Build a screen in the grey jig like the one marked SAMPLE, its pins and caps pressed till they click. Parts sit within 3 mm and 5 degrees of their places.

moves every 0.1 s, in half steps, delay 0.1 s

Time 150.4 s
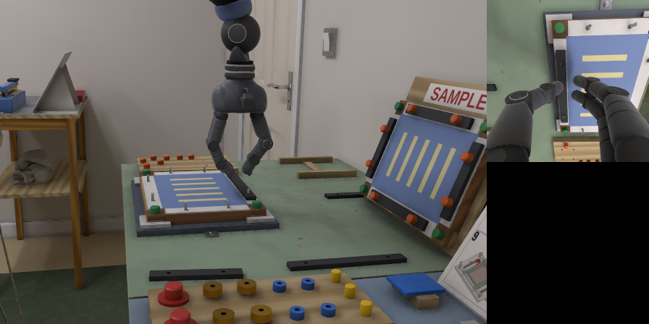C513 R500561505501600501401501487016t500480676i515519678m485518678e455439415

R484502431500538500500
R484506431498538502500
R484508433498538502500e475510446
R484506433498538500500e471508442
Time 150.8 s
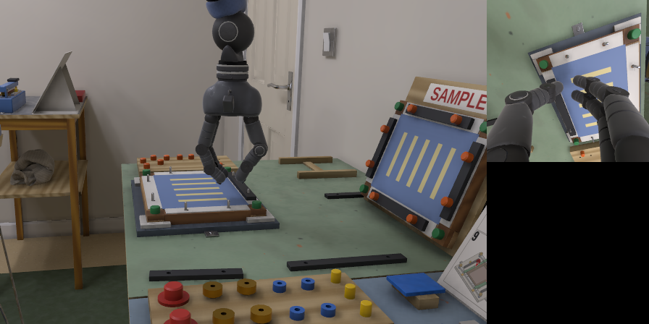C513 R497562490501600501401500515016t500480676i515519678m485518678e449441401

R484504433500538500500e469510443
R486506433500538500500
R486506433498538500500
R484506431498538500500
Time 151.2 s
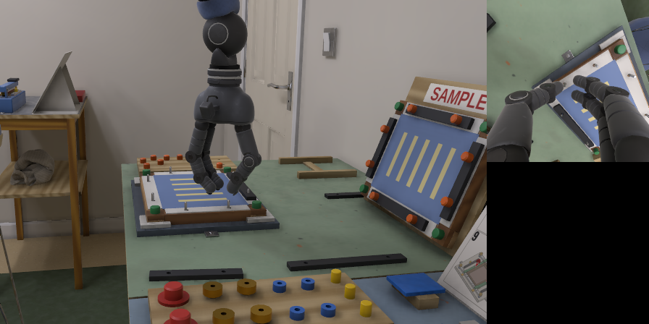C513 R494563475501600501410500543016t500480676i515519678m485518678e443443388

R484504431500538500500
R484506433500538500500e461512447
R484506433498538500500
R486504433498538500500
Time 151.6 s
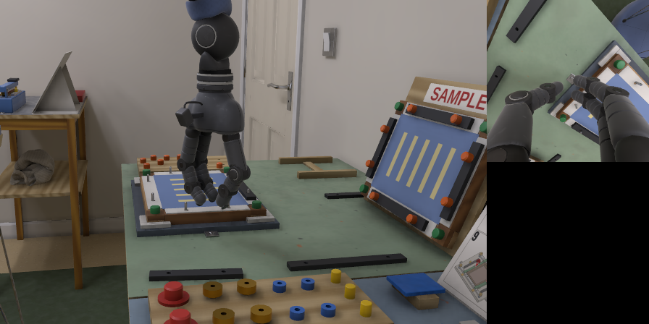C513 R491564460501600500425500567016t500480676i515519678m485518678e434447375

R486504433500538500500
R484506431500540500500
R484506431498538502500e458514456
R484504433498538502500e458512460
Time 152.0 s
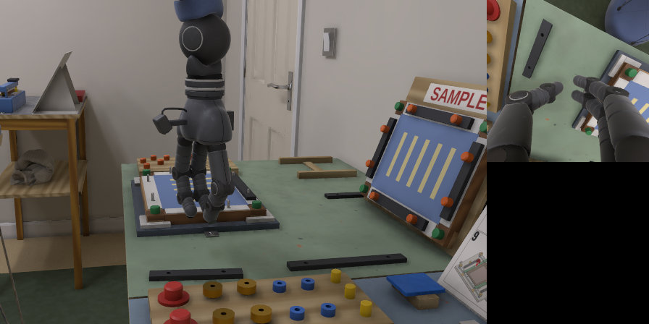C513 R488565445501600500448500585016t500480676i515519678m485518678e425451364

R484504435498538500500e454514456
R484508433500538500500e454518458
R484510437500536500500
R487512449498528500500
